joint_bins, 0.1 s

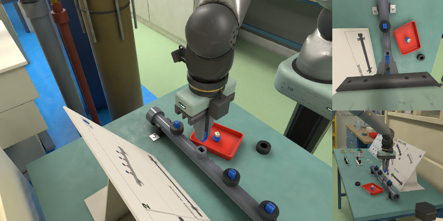R joints 29 34 40 99 -25 56 -69, 560 8 130, 0 0 -100, -100 0 0, 9. Torso joints 475. Camera 814 249 515, -41 -61 -68, -80 59 -4

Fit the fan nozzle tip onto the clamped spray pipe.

127 130 127 129 126 125 129 0 128
